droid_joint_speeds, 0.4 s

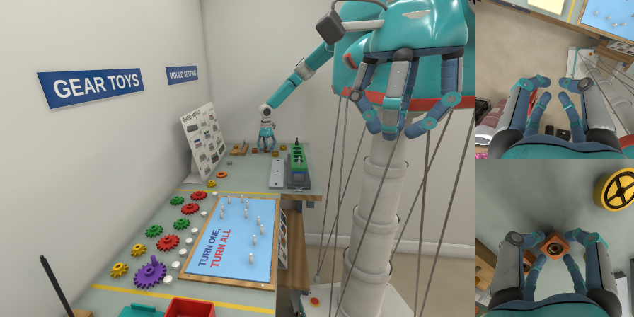R joints 12 68 -52 72 78 -47 -91, 294 -577 24, 0 0 -100, -7 100 0, 45, tips 0 -29 123, 29 0 123, 0 29 123, -29 0 123. L joints 32 100 -29 129 -80 84 -2, 314 414 398, 1 0 -100, 72 -70 0, 21, tips 0 18 123, 18 0 123, 0 -17 123, -17 0 123. Torso joints 652. Base. Camera 510 667 477, -3 -93 -37, -100 6 -7

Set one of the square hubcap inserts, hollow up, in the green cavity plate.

[0.00, -0.01, 0.00, -0.01, 0.00, 0.00, 0.01, 0.70, 0.000, 0.009, 0.000, -0.011, 0.000, 0.000, 0.000, -0.012, 0.000, 0.010, 0.000, 0.000, 0.00, 0.00, 0.00, 0.00, 0.00, 0.00, 0.00, 0.83, 0.000, 0.000, 0.000, 0.000, 0.000, 0.000, 0.000, 0.000, 0.000, 0.000, 0.000, 0.000, 0.000, 0.000, 0.000, 0.000]
